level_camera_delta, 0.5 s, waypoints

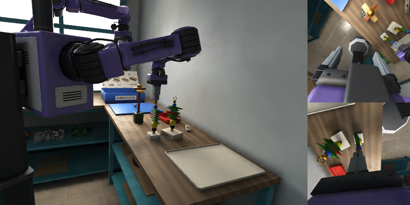R 24 197 954, 0 100 0, -92 0 -40, 3. L -182 -18 1119, 0 100 0, 81 0 -58, 94. Base. Camera 426, 1 23 97, 100 -6 0

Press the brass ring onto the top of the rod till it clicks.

R500514500500501500497 L501500499
